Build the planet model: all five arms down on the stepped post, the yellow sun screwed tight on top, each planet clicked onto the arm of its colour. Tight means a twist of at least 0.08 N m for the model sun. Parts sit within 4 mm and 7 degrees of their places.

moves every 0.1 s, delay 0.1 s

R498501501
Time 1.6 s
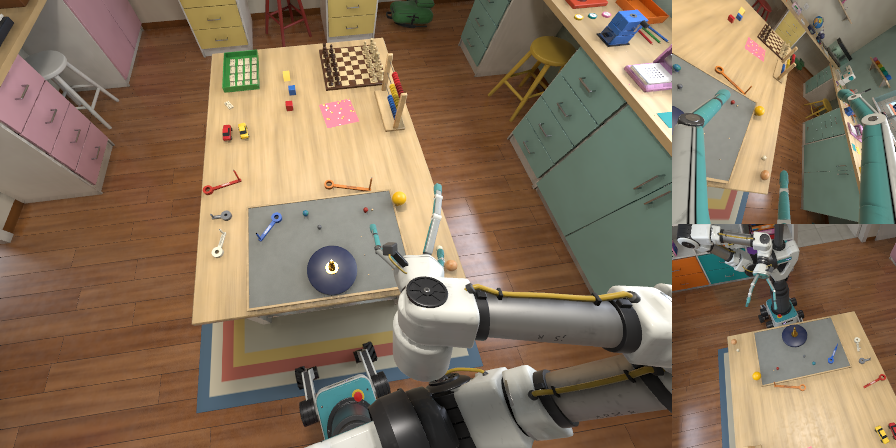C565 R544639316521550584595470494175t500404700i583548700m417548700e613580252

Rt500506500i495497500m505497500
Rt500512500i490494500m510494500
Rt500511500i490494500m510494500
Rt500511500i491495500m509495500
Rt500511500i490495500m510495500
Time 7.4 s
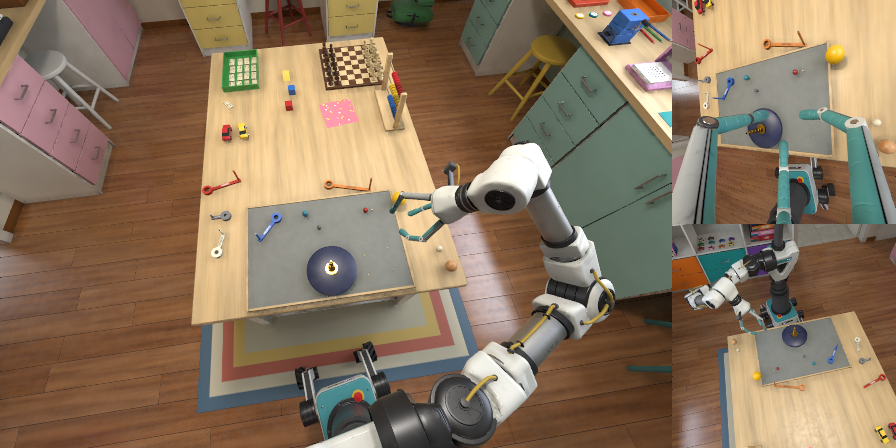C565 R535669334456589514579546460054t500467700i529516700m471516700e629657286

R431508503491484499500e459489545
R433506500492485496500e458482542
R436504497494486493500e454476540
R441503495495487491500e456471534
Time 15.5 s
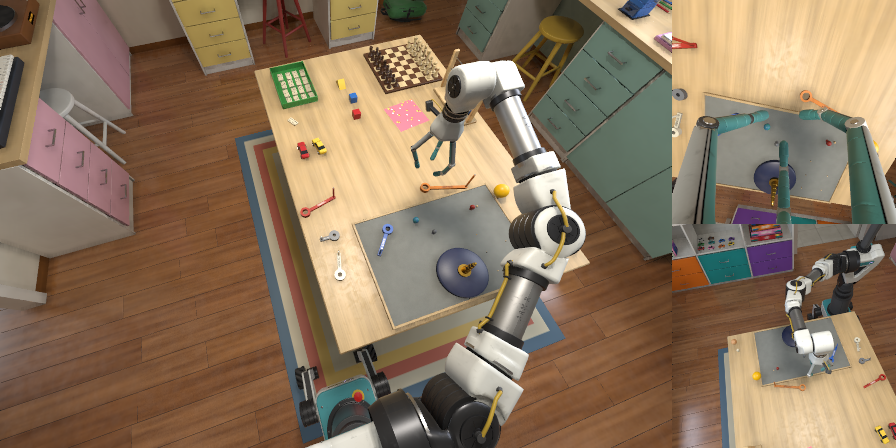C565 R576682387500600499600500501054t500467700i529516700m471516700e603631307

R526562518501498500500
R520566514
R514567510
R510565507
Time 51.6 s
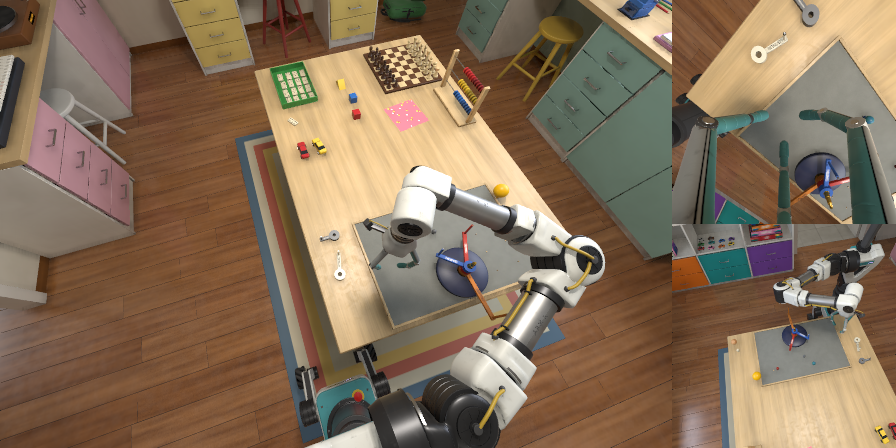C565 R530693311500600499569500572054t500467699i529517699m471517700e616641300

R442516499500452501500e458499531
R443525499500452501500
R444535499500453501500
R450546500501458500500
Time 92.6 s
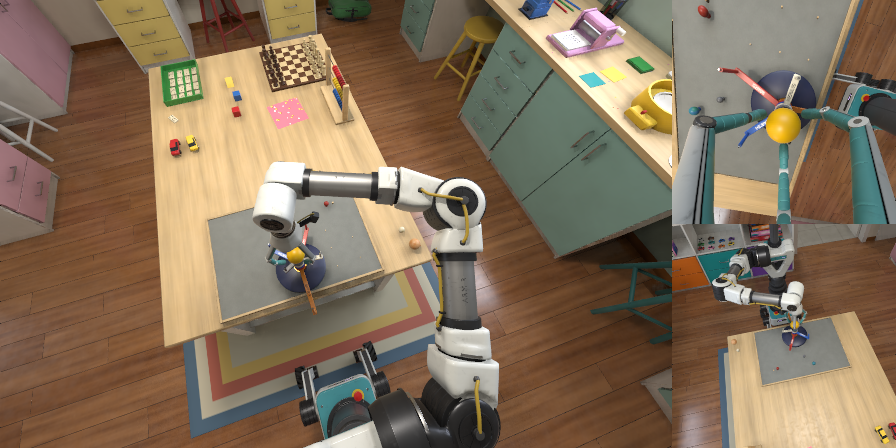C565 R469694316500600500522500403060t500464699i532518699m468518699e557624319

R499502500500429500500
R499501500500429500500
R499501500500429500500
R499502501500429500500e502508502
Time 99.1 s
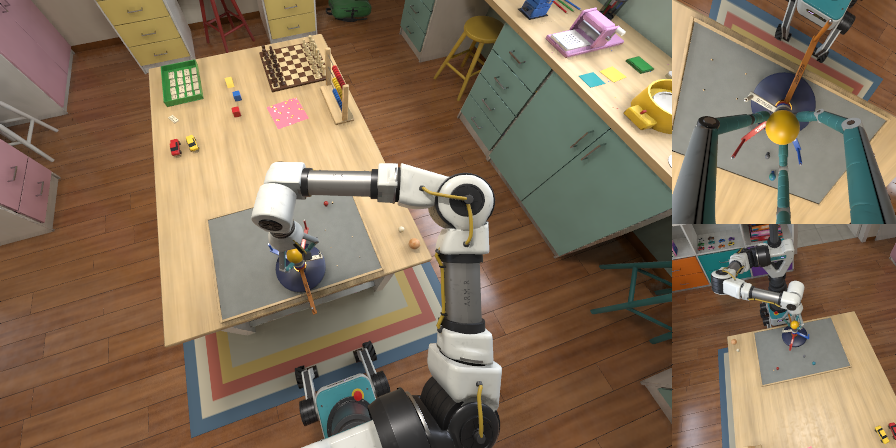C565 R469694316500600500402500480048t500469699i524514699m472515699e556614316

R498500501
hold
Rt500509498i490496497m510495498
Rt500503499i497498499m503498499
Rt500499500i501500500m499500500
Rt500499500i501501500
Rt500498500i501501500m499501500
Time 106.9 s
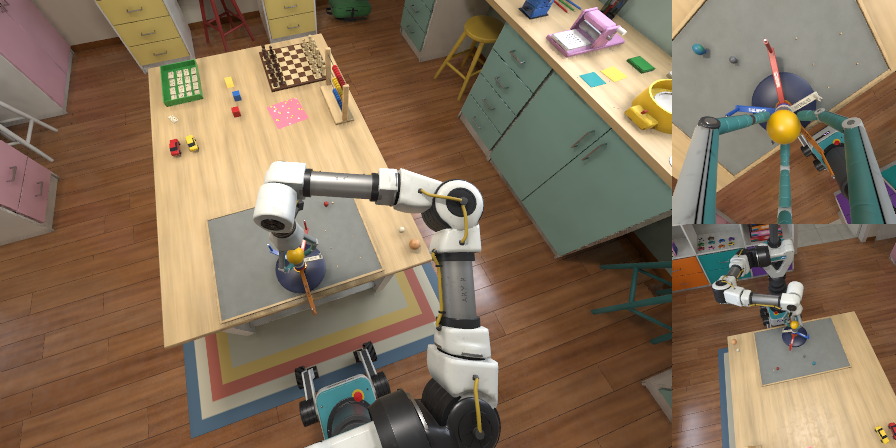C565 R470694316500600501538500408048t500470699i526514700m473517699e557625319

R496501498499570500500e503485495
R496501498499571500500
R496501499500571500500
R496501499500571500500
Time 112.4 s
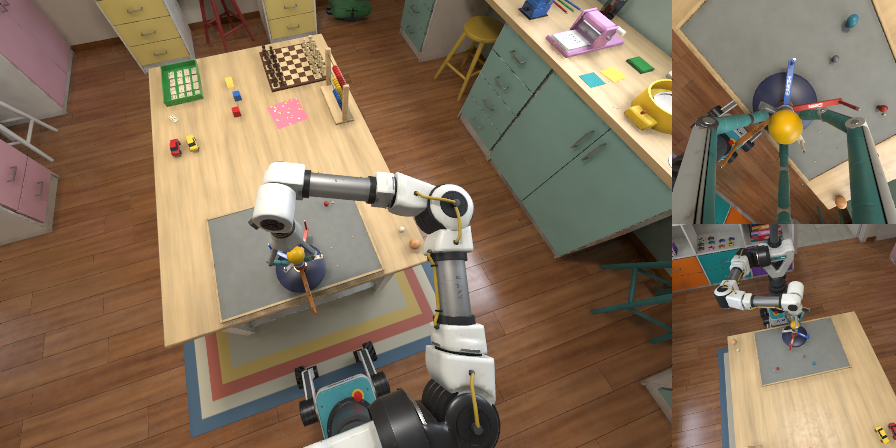C565 R469694316500600500574500567052t500469699i529517700m472516700e557633321

Rt500504500i501500500m500501500
Rt500504500
Rt500501500i497499500m502498500
Rt500505499i492496498m508495498
Rt500509498i487492497m513492497
R499501501500502500500t500511497i486492496m514492496
R499501500500513500500
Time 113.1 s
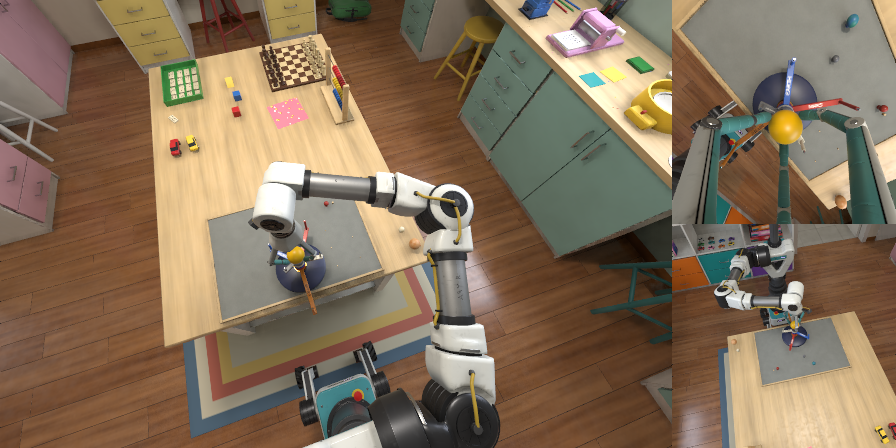C565 R469694316500600500575500567048t500472699i528516699m473516699e557633321

R499501500500526500500e504494499
R499501501500544500500
R499501501500557500500t500509498
R499501501500566500500e504488497
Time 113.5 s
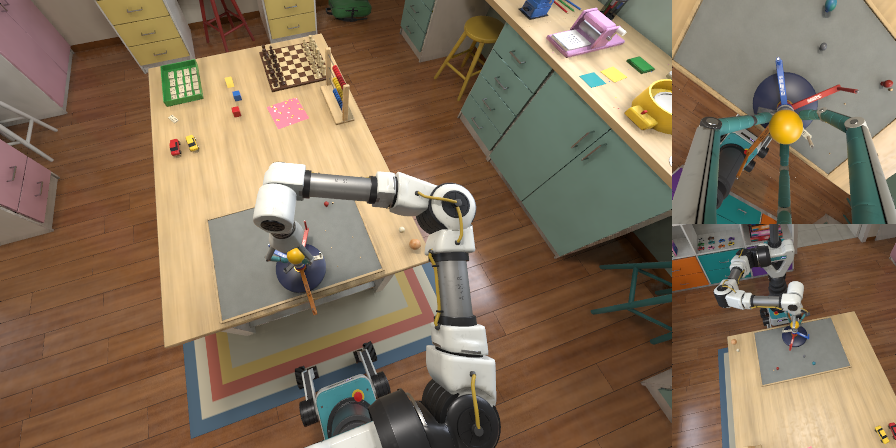C565 R469694316500600500595500531048t500472699i528515699m473516699e557631320

R500501500500570500500
R500501500499572500500
R500501500499572500500
R499501500499572500500m510492498e502488497
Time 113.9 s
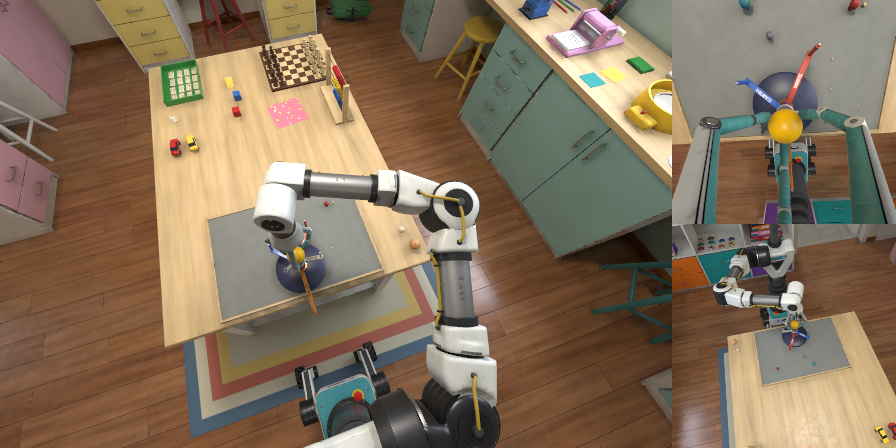C565 R469694316499600500589501454048t500471699i529514699m474515699e558628320

R499501499499572499500
R499501499500572499500
R499501499500572500500
R499501498500572500500e504485495
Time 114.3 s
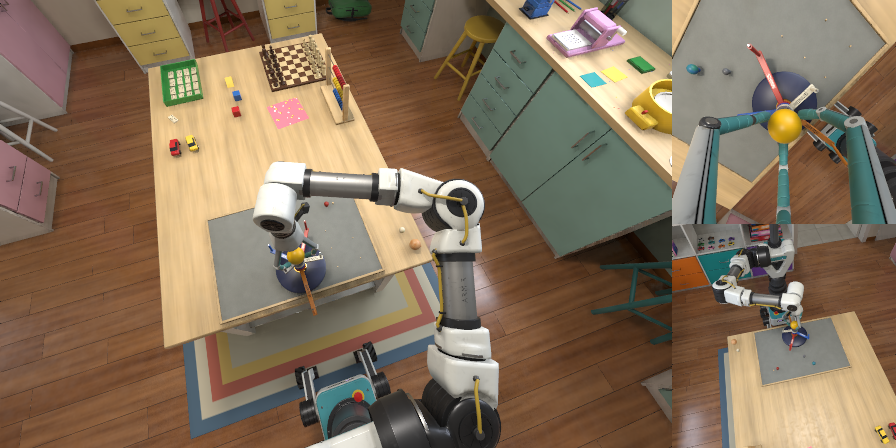C565 R470694316500600501517501402048t500470699i529514699m473514699e558624318

R498501498499572500500i486496497m511494497
R498501499499573500500
R498501499499571500500
R498501499499563500500i486499497m508491497
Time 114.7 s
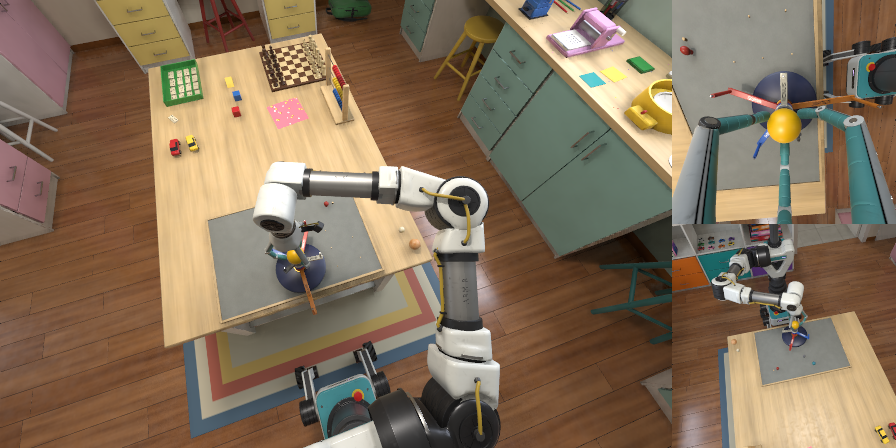C565 R469694316500600500441500419048t500470699i529512699m476518699e558620317

R498501499500551500500m506487497
R498501499500533500500
Ri486499498m505486497e501492497
R498501499
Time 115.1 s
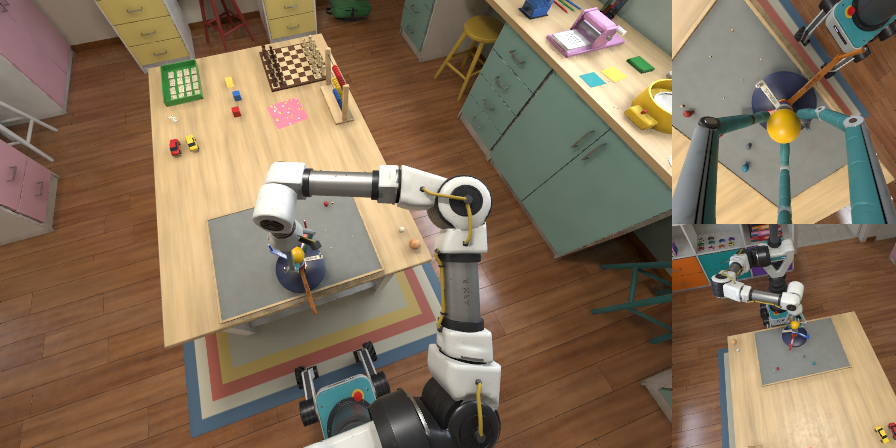C565 R469694316500600501417500444048t500470699i528512699m474516699e557618316

hold
hold
R497501499499501500500i487501498m509490497
hold
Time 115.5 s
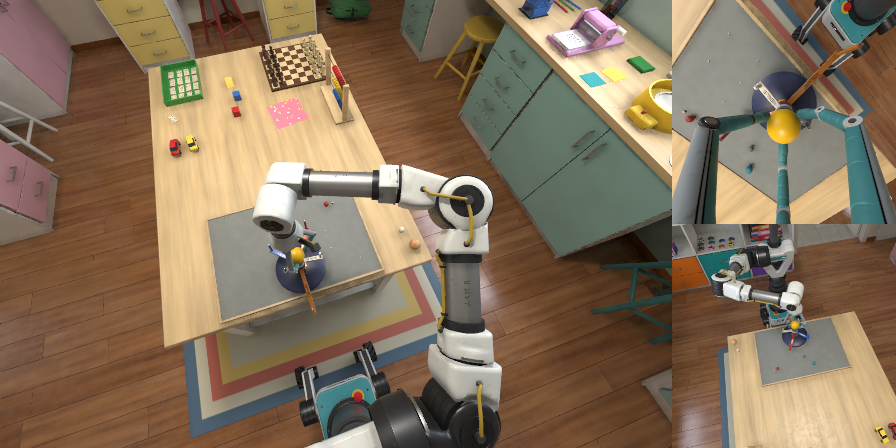C565 R469694316500600500416500446048t500470699i528513699m473514699e557617316

hold
Rt500506499i494499499m504495499
Rt500501500i500499500m499500500
R498501499t500499500i501499500
Rt500499500i502500500m499501500
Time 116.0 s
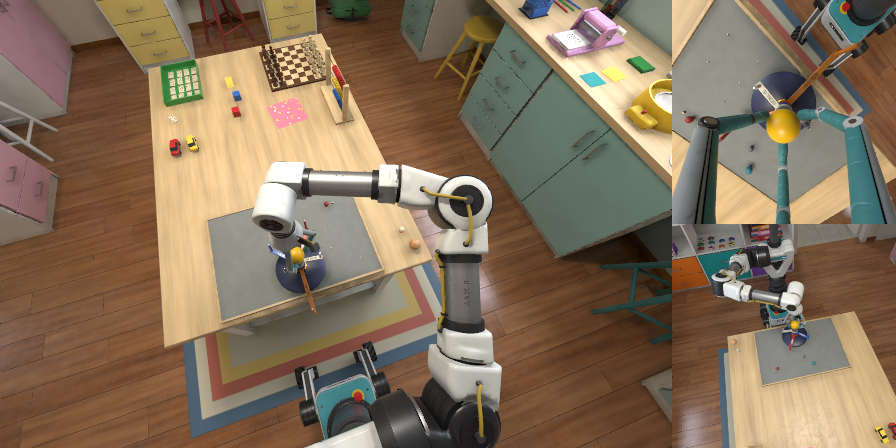C565 R469694316500600500416500446051t500467700i528513699m471514699e557617316

Rt500499500i502501500m498501500
Rt500499500i503502500m498502500
Rt500496499i504504500m496503500
Rt500495499i503504500m497503500
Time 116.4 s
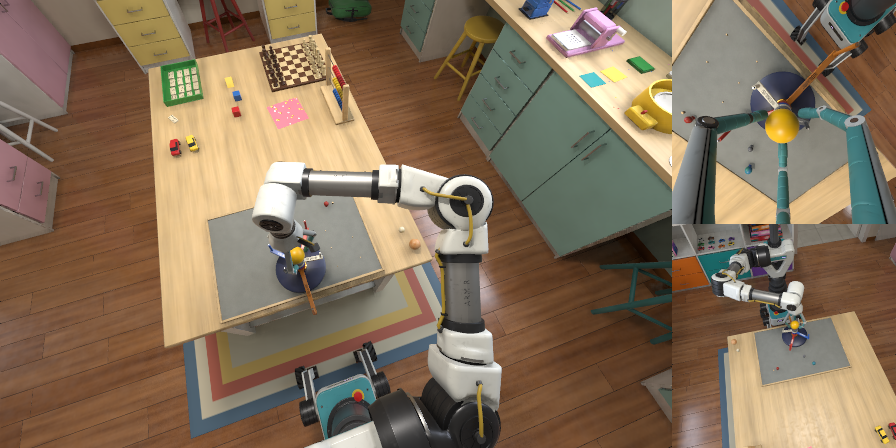C565 R469694316500600500416500446058t500464700i532515699m469516699e557617316

Rt500497500i501503500
Ri500502500
R499499501t500501500m500501500
R499494501t500501500
R499487501
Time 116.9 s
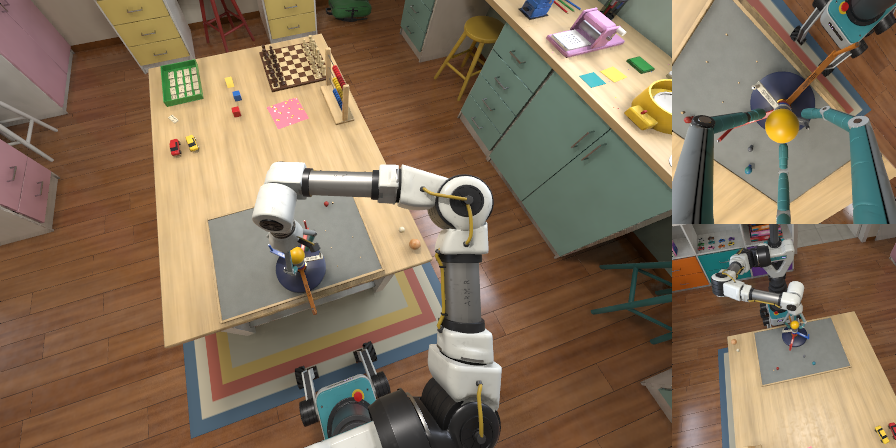C565 R469693316500600500416500446062t500462699i533518699m467518699e557617316

R499480500
R499480500
hold
R498495501
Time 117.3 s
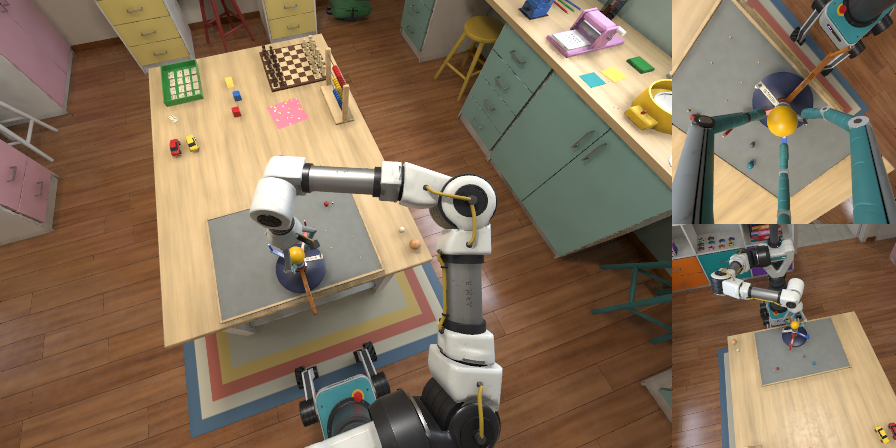C565 R469687316500600500416500446062t500462699i533518699m467519699e558614315

hold
hold
hold
R497493507502500503500t500503500i498499500m502499500
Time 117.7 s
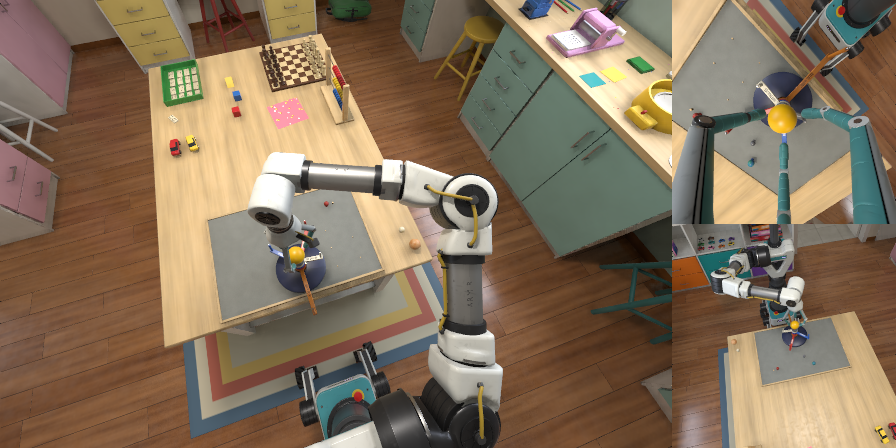C565 R469686316500600500416500446062t500462699i533518699m467519699e558614315

R495485514504500507500t500508500i493497500m507496500
R491483524506499513500t500512500i490495500m510494500
R488487532508499518500t500512500i490494500m510494500
R487493538510499520500t500501500i499499500m501500500
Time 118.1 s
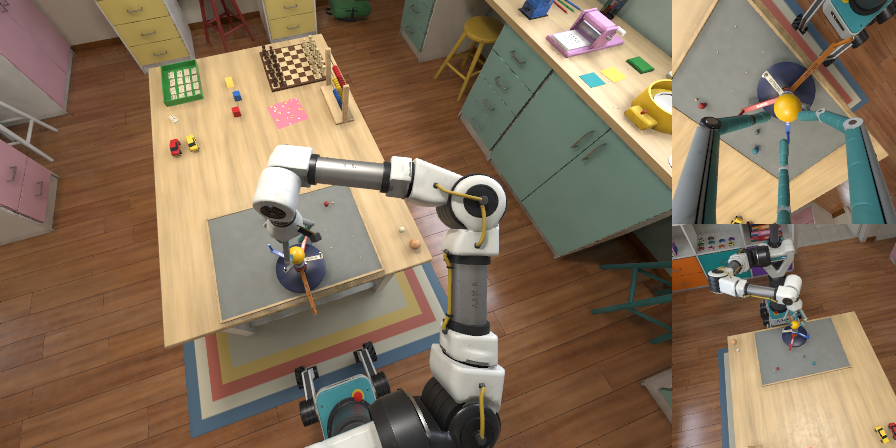C565 R466681324485599507417491445036t500476699i522512699m478512699e563614315

R486499540511499522500t500508498i489494497m511494497
R485505540511499522500t500503500i498499500m502499500
R485513540511499522500t500504501i498499501m502499501
R486529539511500521500t500505499i494497499m506497499
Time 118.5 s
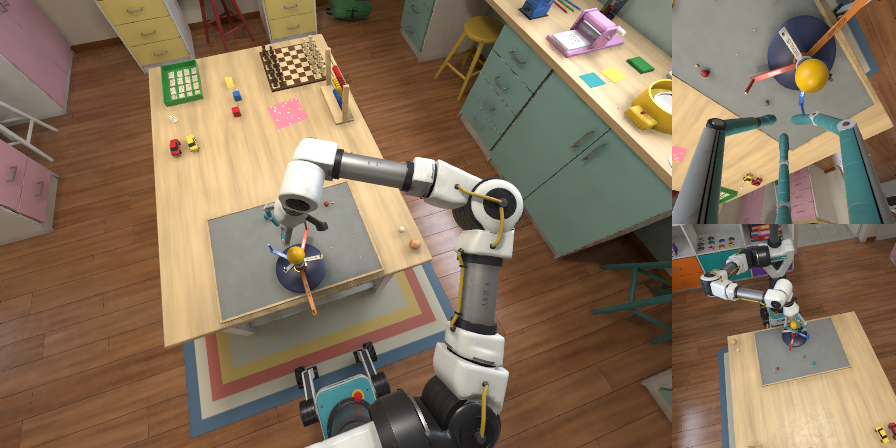C565 R459682338462591518421478443029t500480700i518511699m482511699e573621316

R487544536510500520500t500516495i480488493m520488493e531536503
R489557529509500516500t500498501i501500501m499500501e524539504
R491565522507499513500e517539504
R494569514t500491503m489507504e511536504
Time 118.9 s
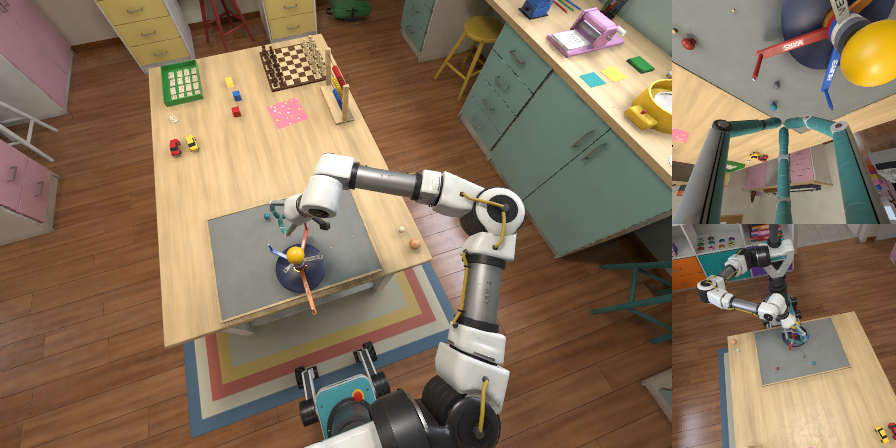C565 R455697347448581526425471440021t500481699i514508699m486508699e580633317

R496568509503500506500t500498500e507531503
R497557505i501501500
R498543502
R499527501
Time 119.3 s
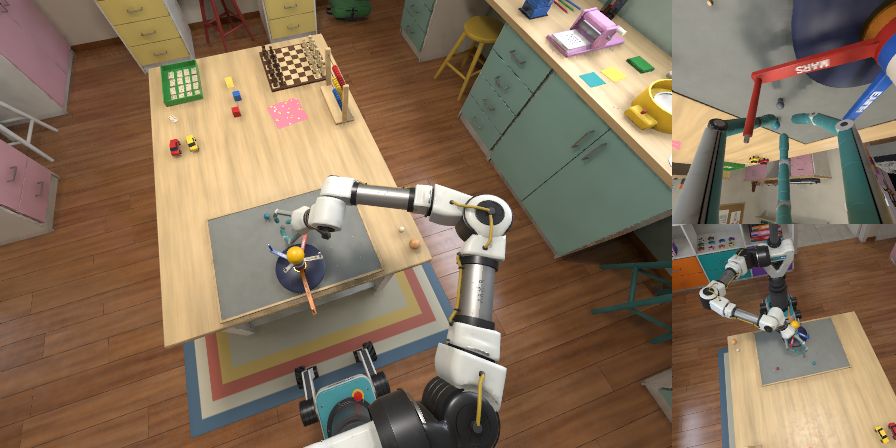C565 R454716350443578528427468439028t500480699i518510700m482510700e581642319

hold
R499507501
hold
hold
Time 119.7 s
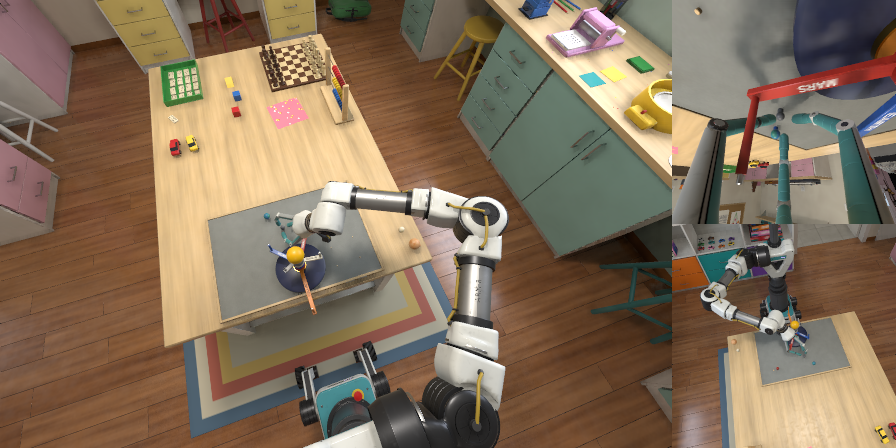C565 R454719350443578528427468439028t500480699i518510699m482510700e580644319

hold
R497508504
R495514508
R493518509
R494518507
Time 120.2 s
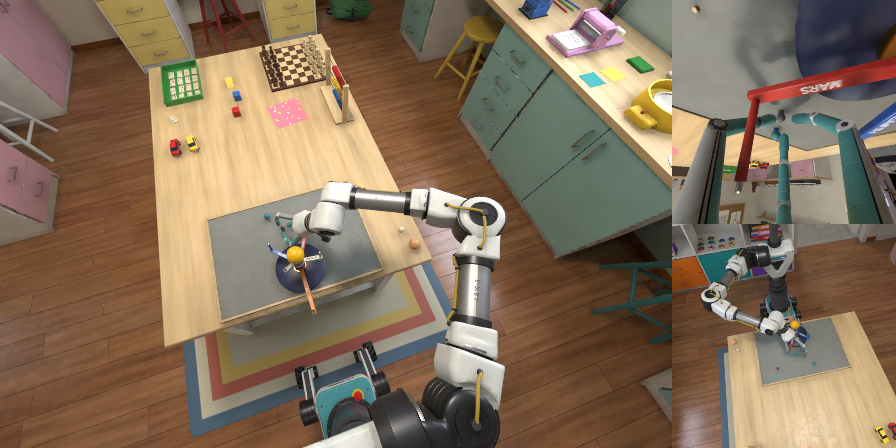C565 R453722352443578528427468439028t500480699i518510699m482510700e579646320

R496513504
R497508502
hold
hold
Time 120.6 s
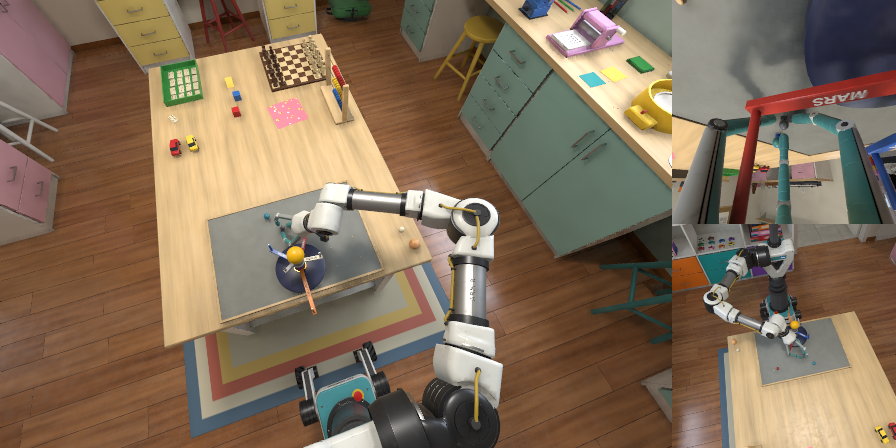C565 R452725352443578528427468439028t500480699i518510699m482510700e578647320

hold
Rt500503500i498499500m502498500
Rt500505500i496498500m504497500
Rt500505500i496498500m504497500
Rt500505500i496498500m505498500
